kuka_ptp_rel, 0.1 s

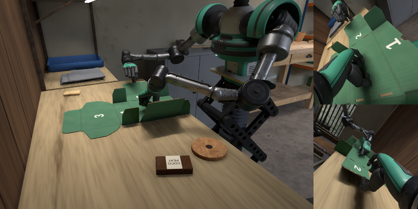R joints 30 39 -12 75 109 -90 -84, 478 -232 896, 2 52 -85, 4 85 52, 26, tips 17 20 106, 16 76 108, 6 44 74, -10 40 66, -21 39 60. L joints 39 24 -40 91 65 -77 -46, 475 35 838, 1 1 -100, -12 99 0, 24, tips 15 -19 106, 17 -73 106, 6 -44 73, -10 -40 65, -21 -40 58. Torso joints 276. Base. Camera 741 832 1241, -31 -86 -40, -94 34 -1

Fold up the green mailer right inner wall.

R: PTP_REL {A1 0.56, A2 0.17, A3 -0.39, A4 2.92, A5 -0.65, A6 0.70, A7 2.86}
R: GRIP(23.0)
L: PTP_REL {A1 0.01, A2 -0.03, A3 -0.05, A4 0.04, A5 -0.07, A6 -0.01, A7 0.08}
L: GRIP(26.2)
SET_base({forward 0.0, left 0.3, turn_left 0.05})
